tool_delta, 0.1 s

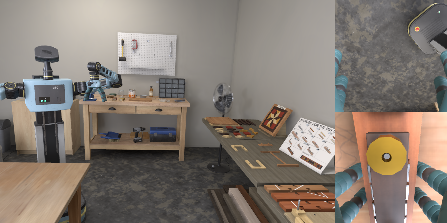R -1171 647 1141, -1 100 1, 4 1 -100, 51, tips 18 -35 130, 19 32 130, -19 32 131, -19 -35 131. L -490 274 1589, 0 100 0, -99 0 14, 112, tips 18 66 131, 19 -66 131, -19 -66 131, -19 66 131. Base. Camera 660, 1 21 98, 100 -4 0

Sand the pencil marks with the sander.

R501507503499500501485t501530492i500459482m500458482r500545481 L503499501500500500499i500500500m500500500r500500500 B500500500
